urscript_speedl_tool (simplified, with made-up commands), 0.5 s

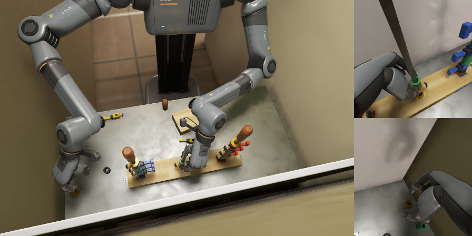R -304 782 111, 13 99 -8, -67 3 -74, 26, tips 17 17 123, 26 75 125, 6 43 74, -13 40 67. L 62 810 183, -40 92 2, -12 -8 99, 9, tips 16 -29 123, 25 -64 125, 6 -45 63, -13 -42 57. Camera 949, 4 91 41, 100 -4 0

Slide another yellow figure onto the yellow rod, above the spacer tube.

right: speedl(in_tool([0.028, 0.005, 0.019, 0.11, 0.00, -0.70]), a=5)
right: rq_move(186)
right: set_thumb([0.000, 0.000, 0.000])
right: set_index([0.000, 0.000, 0.000])
right: set_middle([0.000, 0.000, 0.000])
right: set_ring([0.000, 0.000, 0.000])
left: speedl(in_tool([-0.034, 0.018, -0.034, 0.05, 0.04, -0.15]), a=5)
left: rq_move(177)
left: set_thumb([0.001, 0.027, 0.000])
left: set_index([0.003, -0.025, 0.000])
left: set_middle([0.000, 0.000, 0.014])
left: set_ring([0.000, 0.004, 0.014])
